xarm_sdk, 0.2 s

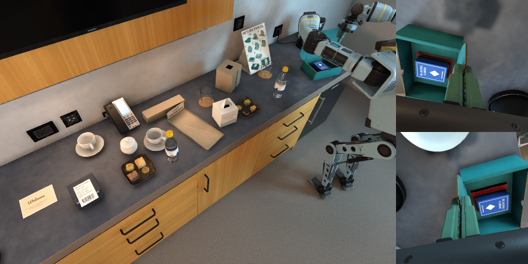R 635 -113 184, -4 20 -98, -100 1 4, 2. L 634 175 184, -3 -21 -98, 100 0 -3, 2. Base. Camera -561 1368 1082, 61 -21 -76, -33 -94 0
right.set_servo_cartesian([634.9, -113.3, 183.8, 177.7, 11.7, -91.3])
right.set_gripper_position(16)
left.set_servo_cartesian([634.2, 174.9, 183.9, -178.2, 12.3, 90.2])
left.set_gripper_position(14)
base.move(0.0, 0.0, 0.0)

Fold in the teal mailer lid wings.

right.set_servo_cartesian([628.4, -112.1, 183.8, 177.9, 11.4, -101.6])
right.set_gripper_position(0)
left.set_servo_cartesian([627.0, 173.9, 184.5, -178.3, 12.0, 100.0])
left.set_gripper_position(1)
base.move(-0.1, 0.0, 0.0)
